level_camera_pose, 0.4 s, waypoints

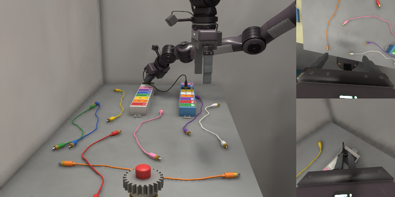R -5 381 1633, -45 69 56, 78 1 62, 13. L 144 197 908, 0 100 0, -4 0 100, 110. Base. Camera 437, 0 28 96, 100 1 0
R499595658455569556578501562013 L536549477500600500496500600110 B500500500

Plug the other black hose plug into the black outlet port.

R499596658455570556578500562000
